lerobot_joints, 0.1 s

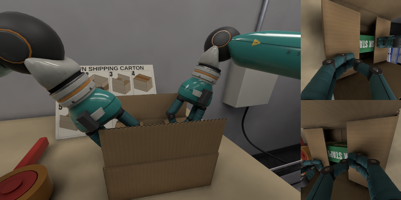R joints 62 40 -45 90 -98 86 -46, 478 -71 110, -6 38 -92, 15 -91 -39, 0, tips 0 -1 143, 12 1 145, -12 2 145. L joints 59 52 -57 119 -115 64 -8, 420 46 113, 23 -46 -86, 5 -87 49, 0, tips 0 2 143, 12 0 145, -12 1 144. Torso joints 483. Base. Head 0 20. Camera 201 0 300, 94 0 -34, 0 -100 0
{"right_j1.pos": 62.0, "right_j2.pos": 39.6, "right_j3.pos": -45.1, "right_j4.pos": 89.6, "right_j5.pos": -98.1, "right_j6.pos": 85.6, "right_j7.pos": -46.5, "right_grip.pos": 0, "right_thumb_x.pos": 0.0, "right_thumb_y.pos": -1.1, "right_thumb_z.pos": 143.4, "right_index_x.pos": 11.5, "right_index_y.pos": 1.2, "right_index_z.pos": 145.3, "right_middle_x.pos": -11.5, "right_middle_y.pos": 1.8, "right_middle_z.pos": 145.0, "left_j1.pos": 59.4, "left_j2.pos": 51.8, "left_j3.pos": -57.0, "left_j4.pos": 119.0, "left_j5.pos": -114.9, "left_j6.pos": 64.5, "left_j7.pos": -8.3, "left_grip.pos": 0, "left_thumb_x.pos": 0.0, "left_thumb_y.pos": 2.3, "left_thumb_z.pos": 142.8, "left_index_x.pos": 11.5, "left_index_y.pos": 0.2, "left_index_z.pos": 144.8, "left_middle_x.pos": -11.5, "left_middle_y.pos": 1.3, "left_middle_z.pos": 144.1, "t1.pos": 483.4, "forward.pos": 0.0, "left.pos": 0.0, "turn_left.pos": 0.0, "pan.pos": -0.1, "tilt.pos": 20.1}

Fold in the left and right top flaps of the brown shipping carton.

{"right_j1.pos": 61.8, "right_j2.pos": 39.4, "right_j3.pos": -45.2, "right_j4.pos": 89.3, "right_j5.pos": -98.2, "right_j6.pos": 85.5, "right_j7.pos": -46.7, "right_grip.pos": 0, "right_thumb_x.pos": 0.0, "right_thumb_y.pos": 12.8, "right_thumb_z.pos": 135.4, "right_index_x.pos": 11.5, "right_index_y.pos": -9.8, "right_index_z.pos": 139.3, "right_middle_x.pos": -11.5, "right_middle_y.pos": -9.2, "right_middle_z.pos": 140.0, "left_j1.pos": 57.6, "left_j2.pos": 53.5, "left_j3.pos": -58.4, "left_j4.pos": 122.0, "left_j5.pos": -119.0, "left_j6.pos": 62.3, "left_j7.pos": -7.1, "left_grip.pos": 0, "left_thumb_x.pos": 0.0, "left_thumb_y.pos": -14.9, "left_thumb_z.pos": 132.0, "left_index_x.pos": 11.5, "left_index_y.pos": 14.1, "left_index_z.pos": 137.0, "left_middle_x.pos": -11.5, "left_middle_y.pos": 14.4, "left_middle_z.pos": 136.7, "t1.pos": 483.9, "forward.pos": 0.0, "left.pos": 0.0, "turn_left.pos": 0.0, "pan.pos": -0.1, "tilt.pos": 20.0}
